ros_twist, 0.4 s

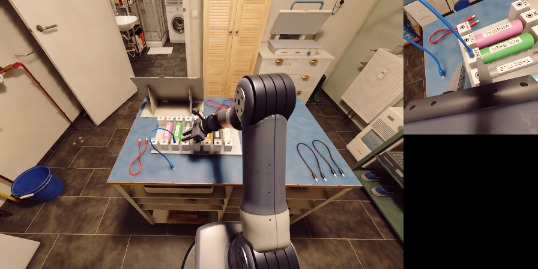R 528 249 121, 10 78 -62, 99 -10 2, 25. Base. Camera 20 155 692, 68 1 -74, 2 -100 0

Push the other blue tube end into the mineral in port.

twist: {linear: {x: -0.004, y: -0.028, z: 0.013}, angular: {x: 0.00, y: 0.00, z: 0.00}}
gripper: {position: 0.025}
cmd_vel: {linear: {x: 0.000, y: 0.000}, angular: {z: 0.000}}
